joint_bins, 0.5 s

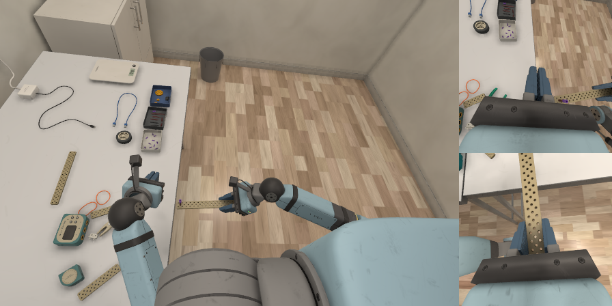R joints 23 4 -69 92 -133 51 -32, 360 212 125, -5 77 -64, 100 8 1, 24. L joints -23 1 31 131 46 -64 144, 392 438 227, 82 -15 -55, -18 -98 1, 2. Torso joints 423. Camera 61 308 871, 56 -13 -82, -2 -99 14

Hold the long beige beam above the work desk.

129 160 149 142 147 125 122 1 190 119 121 82 62 132 154 0 128
